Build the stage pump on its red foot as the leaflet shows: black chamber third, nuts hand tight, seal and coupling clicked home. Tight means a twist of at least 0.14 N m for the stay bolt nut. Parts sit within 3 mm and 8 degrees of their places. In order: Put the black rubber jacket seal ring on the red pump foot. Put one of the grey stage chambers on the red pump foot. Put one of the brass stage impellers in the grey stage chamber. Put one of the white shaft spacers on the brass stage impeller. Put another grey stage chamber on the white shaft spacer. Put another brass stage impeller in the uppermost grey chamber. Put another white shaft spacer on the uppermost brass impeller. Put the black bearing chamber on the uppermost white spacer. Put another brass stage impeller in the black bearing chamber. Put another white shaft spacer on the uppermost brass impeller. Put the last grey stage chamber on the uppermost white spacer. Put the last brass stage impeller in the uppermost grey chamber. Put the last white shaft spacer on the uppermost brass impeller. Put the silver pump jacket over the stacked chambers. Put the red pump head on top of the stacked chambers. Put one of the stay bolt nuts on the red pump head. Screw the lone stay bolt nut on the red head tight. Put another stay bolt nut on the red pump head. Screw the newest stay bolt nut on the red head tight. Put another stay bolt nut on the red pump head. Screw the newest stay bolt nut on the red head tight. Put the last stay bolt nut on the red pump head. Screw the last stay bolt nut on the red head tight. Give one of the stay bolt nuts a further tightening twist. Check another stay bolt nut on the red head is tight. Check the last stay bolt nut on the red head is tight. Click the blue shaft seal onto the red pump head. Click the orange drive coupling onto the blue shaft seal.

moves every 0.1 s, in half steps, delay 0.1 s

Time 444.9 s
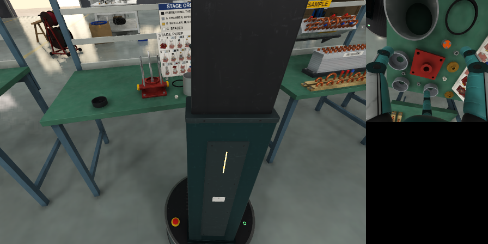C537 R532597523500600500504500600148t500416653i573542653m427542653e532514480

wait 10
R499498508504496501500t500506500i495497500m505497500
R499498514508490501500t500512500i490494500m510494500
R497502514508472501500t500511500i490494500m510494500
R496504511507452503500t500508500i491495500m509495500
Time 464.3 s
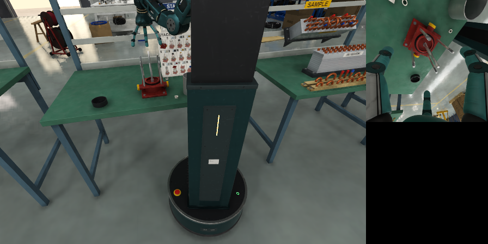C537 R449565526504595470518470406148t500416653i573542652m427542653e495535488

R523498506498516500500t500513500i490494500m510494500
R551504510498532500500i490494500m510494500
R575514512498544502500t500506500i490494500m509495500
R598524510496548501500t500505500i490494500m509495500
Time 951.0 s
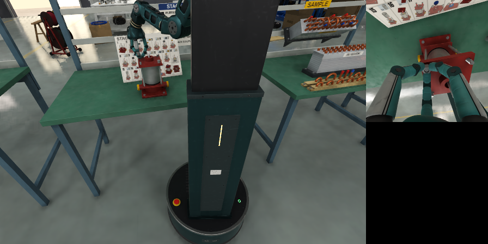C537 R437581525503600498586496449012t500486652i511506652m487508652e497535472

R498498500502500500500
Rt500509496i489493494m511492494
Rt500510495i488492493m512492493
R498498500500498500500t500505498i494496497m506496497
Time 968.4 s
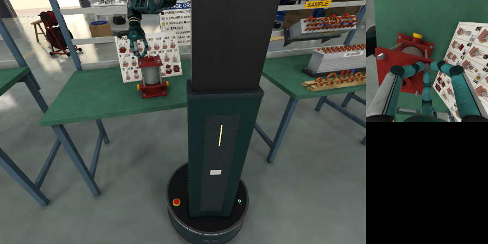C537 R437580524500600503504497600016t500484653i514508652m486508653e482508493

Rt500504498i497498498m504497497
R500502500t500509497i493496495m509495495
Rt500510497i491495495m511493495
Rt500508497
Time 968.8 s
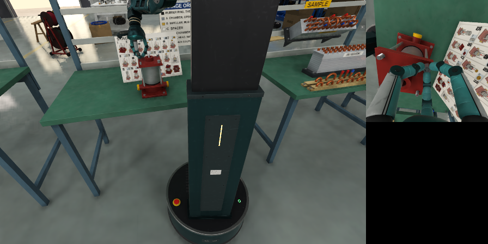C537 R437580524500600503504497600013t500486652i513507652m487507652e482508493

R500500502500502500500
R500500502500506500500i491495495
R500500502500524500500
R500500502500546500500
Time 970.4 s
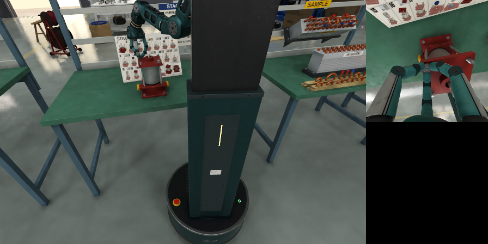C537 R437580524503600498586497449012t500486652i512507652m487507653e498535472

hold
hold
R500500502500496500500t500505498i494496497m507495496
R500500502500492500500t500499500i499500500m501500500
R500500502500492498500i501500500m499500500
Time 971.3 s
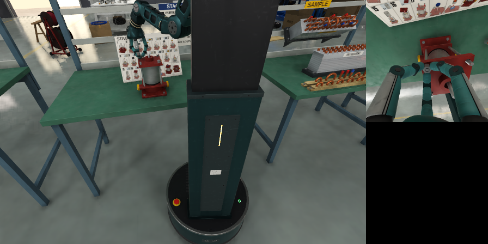C537 R437580525504600499592496461017t500484653i514508652m485509653e497534473

R502500500500388500500m496502500
R500500500498386500500
R498500498498386500500
R498498500498384502500
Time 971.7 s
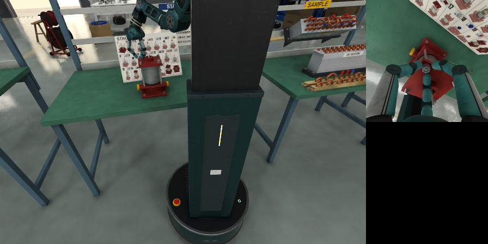C537 R437581525504600502592495538027t500478653i519511652m481511653e495529481

R500500500498384500500
R500498500498386500500
R500498498498394500500
R501498496498432500500
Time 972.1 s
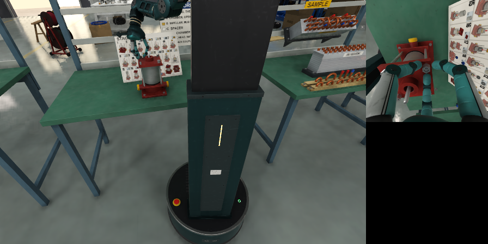C537 R437581525502600504533496594027t500478653i519511652m481511653e486515490

R501498496500474500500
R500500498500496500500
hold
hold
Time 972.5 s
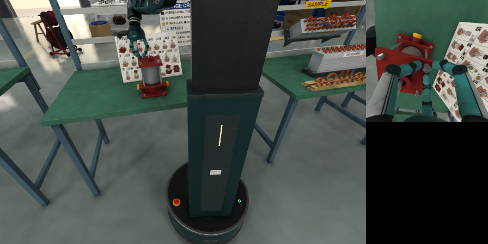C537 R437580524500600503503497600027t500478653i519511652m481511653e482508493

Rt500503500i499499501m503498500
R500500502t500505500i497498501m505497500
Rt500505500i496498500m505497500
Rt500505500i495497500m505497500
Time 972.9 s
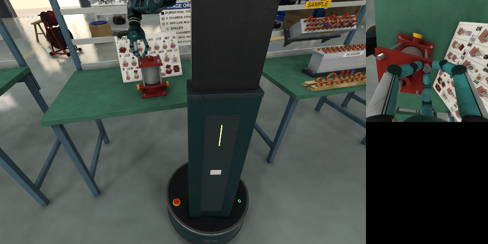C537 R437580524500600503504497600023t500481653i518510653m483510653e482508493

Rt500505500i495497500m505497500
Rt500501500i495497500m503498500
Ri495497499m501499499
Rt500506497i495497497m507496496
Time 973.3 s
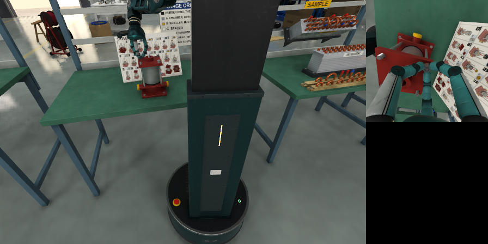C537 R437580524500600503504497600014t500484653i513507653m487508654e482508493

Rt500510496i491495495m512493494
Ri491494494m512493493
Rt500509496
R500500500500502500500m511493494
R500500500500506500500
R500500500500524500500m511493494
R500500502500546500500
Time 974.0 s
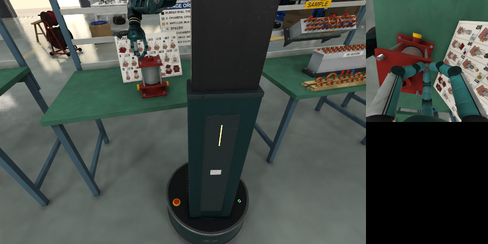C537 R437580524501600503507497600012t500485653i512507652m488507653e482508493

R500500502502576500500
R500500502502600500500
R500500502502612502500t500510495i490494494m512492493
R500500502500616502500t500511494i488493493m514491492
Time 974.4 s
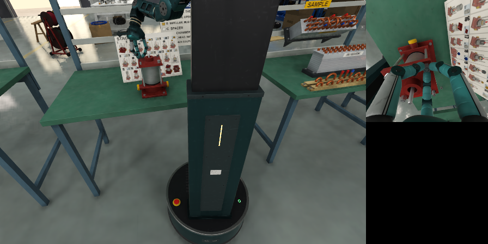C537 R437580524503600503562496578012t500485653i512507652m488507653e489519488

R500500502500616502500t500512494i487492492m515490491
R500500502500614500500m515490491
R500500502502614500500m515490491
R500498502502610500500m515490491
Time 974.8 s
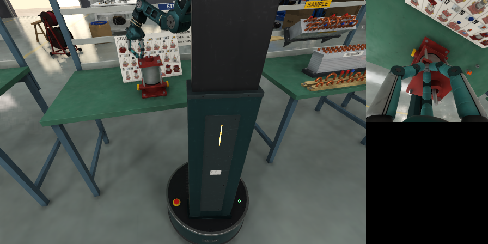C537 R437581524504600500600496506012t500486652i512507652m488507653e496531479

R500498502502590500500
R498498502502566500500
R498498502502536500500
hold
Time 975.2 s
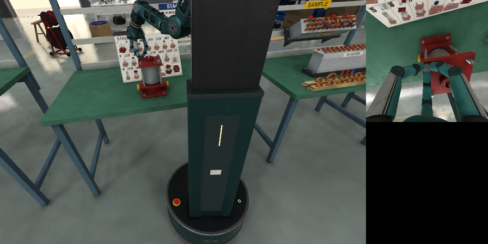C537 R437581524503600498586496449012t500486652i512507652m488507653e497535472

R498498502500502500500
Ri487492493m515490491
Rm515490491
Rt500509496i490494495m511492494
R500498502500496500500t500503499i496498498m504497498
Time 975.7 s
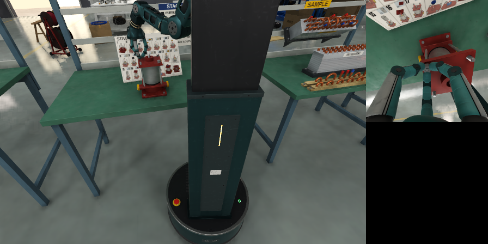C537 R437581524503600498584497446012t500486652i512507652m487507653e497535472

R500498502500492500500t500499500i500500499m499500500
R500500502500492500500t500499500i501501500
R500500500498486500500t500498499i501501499m499500499
R500502498498454498500t500497500i502501500m499500499
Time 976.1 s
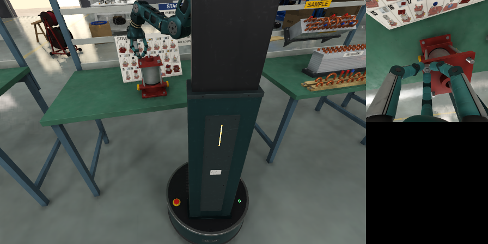C537 R437580525503600499587497450016t500485653i514508652m485509654e497535472

R500502498498418498500t500494500i505503500m495503499
R500500500500396500500
R500500500500388502500m497502500
R500500500498386500500
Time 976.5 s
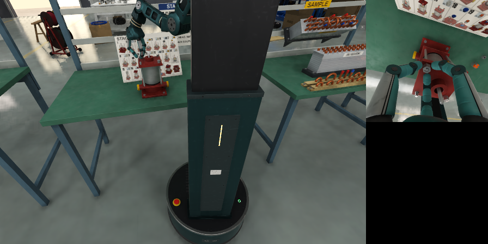C537 R437580525504600501600496508026t500479652i518510652m481511653e497533476

R500500500498386500500
R500498500498386500500
R500500500498386500500
R498498500500384500500
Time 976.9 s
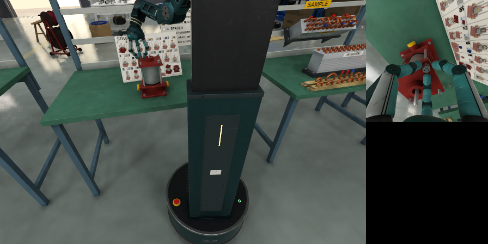C537 R437581525503600503561496579027t500478652i519511652m481511653e491523486

R500498500500392500500
R500498498498432500500
R500498498498474500500
hold
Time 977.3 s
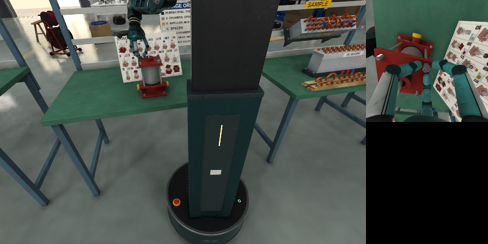C537 R437580524500600503504497600027t500478652i519511652m481511653e482509493

hold
R500500500t500503500i498499500m503498500
Rt500505500i496498500m505497500
Rt500505500i496498500m505497500
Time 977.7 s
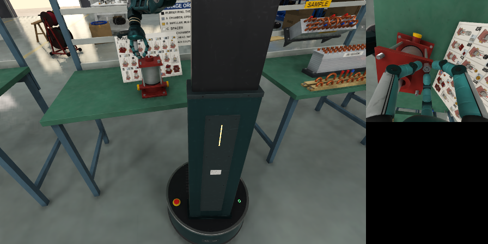C537 R437580524500600504503496600024t500480652i518510652m482510653e482508493

Rt500505500i496498500m505497500
Rt500505500i496498500m505497500
Rt500500499i496498500m503498500
Rt500499499i496497500m501500499
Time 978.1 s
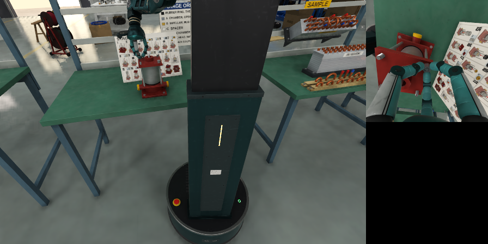C537 R437580524500600504503496600015t500484653i513508653m486508654e481508493

Rt500505498i497498498m506497497
Rt500510497i492496495m510494494
Rt500510496i491495494m512493493
Rm512493494
R500500500500502500500m511493494
R500500500500508500500
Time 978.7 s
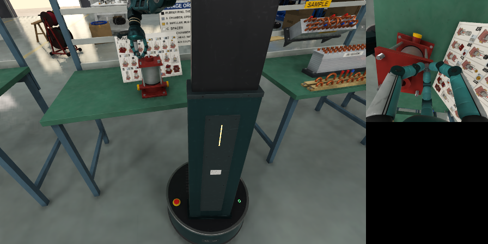C537 R437580524500600504503496600012t500485652i512507652m487507653e481508493

R500500500500524500500
R500500500500542500500
R500500502500570500500
R500500502502594500500
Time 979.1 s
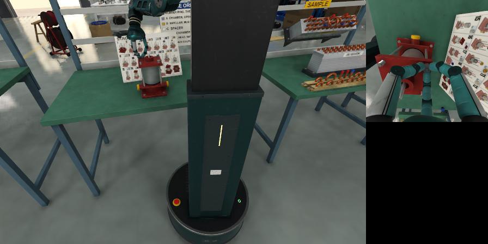C537 R437580524502600503526496597012t500485652i512507652m487507653e484512491

R500500502502606502500
R500500502500606502500t500510496i489493494m513492493
R500500502500606500500t500512495i488493493m514491492
R500500502500604500500m514491492
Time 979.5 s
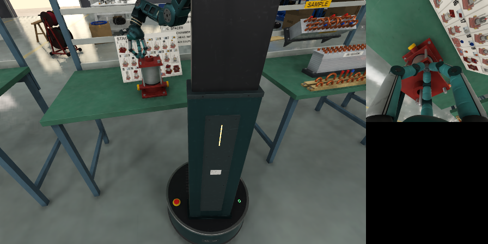C537 R437580524503600502585496552012t500485653i512507652m487507653e493525484

R500500500502586502500t500508496i492495495m511493494
R500500500502562502500m511493494
R498500502500534500500t500509496i491494495m512492494
Rt500510495i489493494m513491493
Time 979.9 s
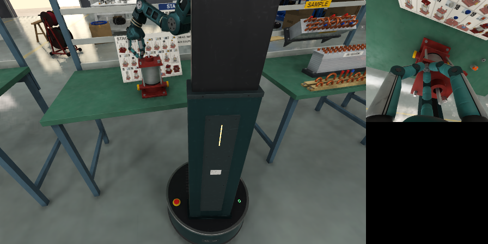C537 R437580524503600500600497499013t500485653i512507652m487507653e497532477

Rt500511495i488492493m514490492
Rt500512495i487492493m515490491
Rt500509496i490494494m512492493
R500500502500498500500t500503499i497498498m504497498
R500502502500494500500t500499500i501500500m499500500
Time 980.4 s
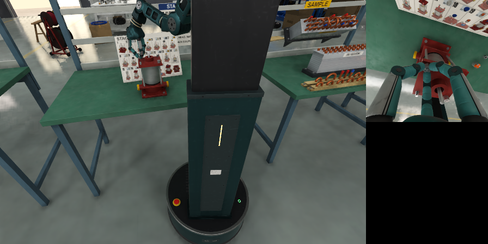C537 R437580524504600500600496497012t500486653i512507652m487507653e497532477

R500504502500492500500t500498500i501501500m499501500
R500502500500486500500i502501500m499501500
R500502500500460498500t500498500i502501500m499501500
R500502500500428498500t500495500i505503500m495503499
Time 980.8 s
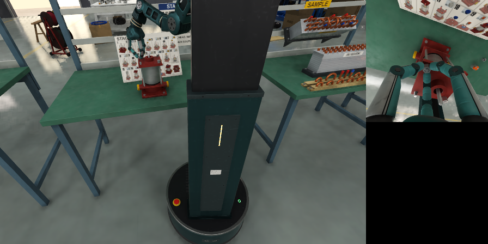C537 R437581525503600500600497503017t500484653i514508652m485509654e497532477

R500500500500406500500
R502500498500398500500m497502499
R502500500498396500500
R500498500498404500500t500499500
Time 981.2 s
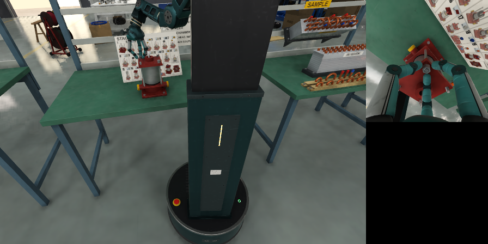C537 R437581525503600503579496561027t500479653i518511652m481511653e493526484

R498498498498440500500
R500500498500476500500
R500498500500496500500
hold
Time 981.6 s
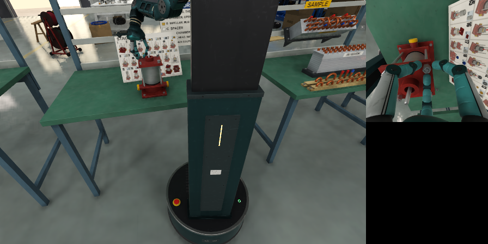C537 R437581524502600503544496590028t500478653i519511652m480511652e487518489

R500500500
Rt500504500i498499500m502499500
Rt500506500i496498500m504498500
Rt500506499m504498500
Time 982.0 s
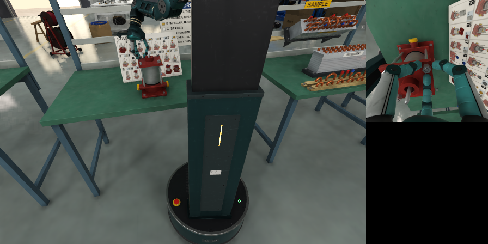C537 R437581524502600503544496590027t500479653i518511652m481511652e487517489

Rt500506500i496498500m504497500
Rt500503500i496498500m504497500
Rt500500499i496498500m504497500
Rt500499499i496498500m501500500
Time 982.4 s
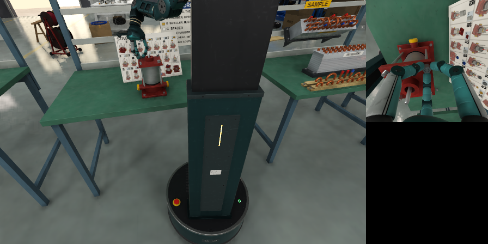C537 R437581524502600503544496590016t500485653i514508652m485509653e487517489

Rt500506498i496498498m505497497
Rt500514495i488493493m514492492
Rt500517492i484491489m518489489
R502500500500502500500
R502498500500514500500t500514493m517490490
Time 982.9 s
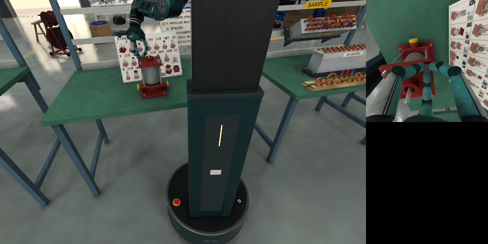C537 R437581524502600503544496590012t500486653i512507652m487508652e487517489

R502498500500530500500t500516492i482490489m519489488
R502500502500558500500t500518490i480488486m521487486
R502500502500578500500t500520489i478487485m523486484
R502498500502556500500
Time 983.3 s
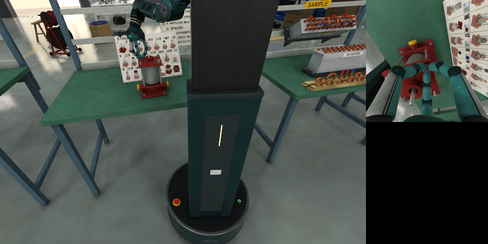C537 R437581524503600502563496578012t500486652i512507652m487507652e490521487

R502498500502524500500m523486484
hold
hold
R502498500500498500500t500515492i483490489m518489489
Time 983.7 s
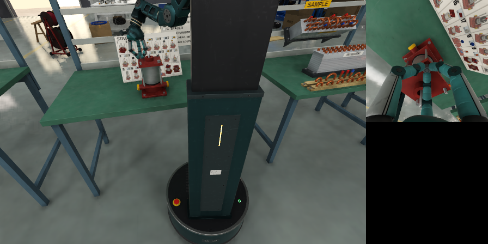C537 R437581524503600502580496560012t500486652i512507652m487507652e493526484

R502498500500496500500t500505498i494496497m506496497
R502500500500494500500t500499500i501500500m499500500
R502500500500492500500t500499500m499501500
R502500500500480500500t500499500i501501500m499501500
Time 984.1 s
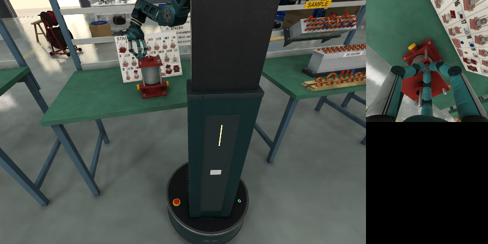C537 R437581524503600502578496562014t500485653i513507652m486508653e492525484

R500500500500470500500t500498499i502501499m498501499
R500500500500476500500t500495499i505503499m495503499
Rt500494499i505503500m496502500
Rt500496500
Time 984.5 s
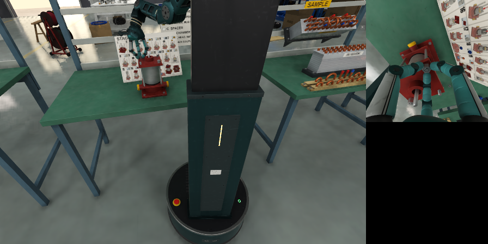C537 R437581524502600503567496574020t500481652i515509651m484509652e491523486

Rt500499500m499501501
hold
hold
R500486500
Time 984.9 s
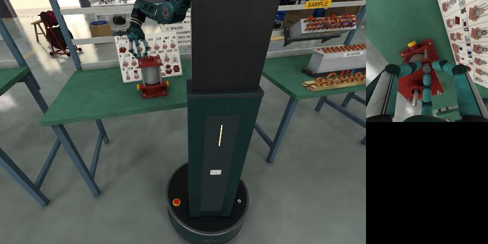C537 R437581524502600503566496575027t500478652i519511652m481511653e491523486

R500472500
R500462500
R500462500
R500476500
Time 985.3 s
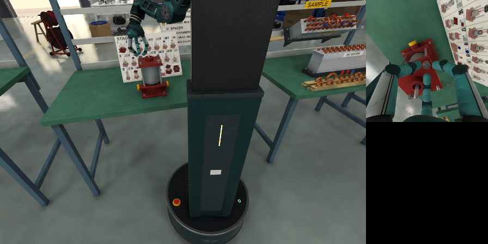C537 R437576524502600503566496575027t500478652i519511652m481511653e491522486

R500492500
hold
hold
R511494508500506500500i501501501m499500500
R523490517498512500500
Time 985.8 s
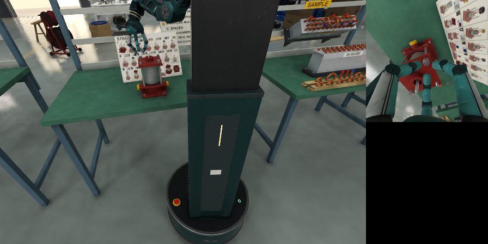C537 R437573524503600503566496575027t500478652i519511652m481511653e491522486

R547492531498524498500t500499500
R570498548498538498500
R591506558498554498500
R605516561498564498500
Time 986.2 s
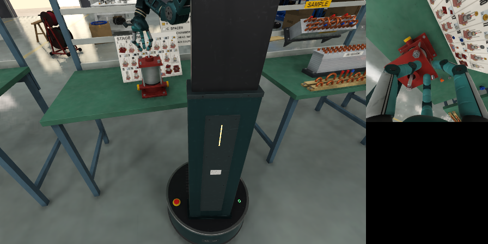C537 R446571531504600501578496562029t500477652i520511653m480511653e496524488

R610530554500572498500
R609542545502578498500
R603552536504580501500
R600558529506582501500
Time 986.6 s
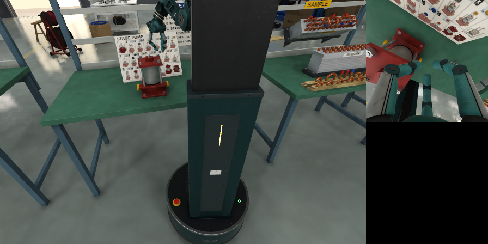C537 R469577542505600498599496515029t500477652i520511653m480511653e510532486

R597564523506584499500
R596568520504584499500
R596570518504582501500
R595574516504582501500
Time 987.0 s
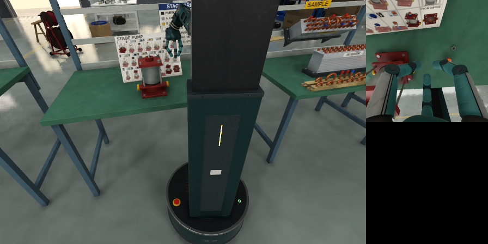C537 R490590547503600498590496456029t500477652i520511653m480511653e521540477

R593578516504582501500
R589580513504580501500
R577578511504566501500
R561572510504550501500
